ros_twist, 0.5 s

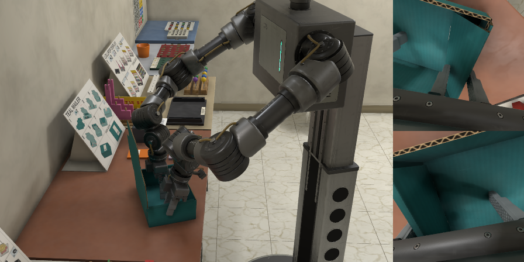R 495 -103 16, 1 -3 -100, -6 100 -3, 109. L 493 89 57, 30 -11 -95, -6 99 -13, 32. Camera 681 1389 1006, -19 -87 -45, -97 22 -1

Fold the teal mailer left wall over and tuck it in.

right_twist: {linear: {x: 0.000, y: -0.001, z: 0.000}, angular: {x: 0.00, y: 0.00, z: 0.00}}
right_gripper: {position: 0.110}
left_twist: {linear: {x: 0.013, y: 0.025, z: -0.040}, angular: {x: 0.26, y: -0.37, z: 0.02}}
left_gripper: {position: 0.009}
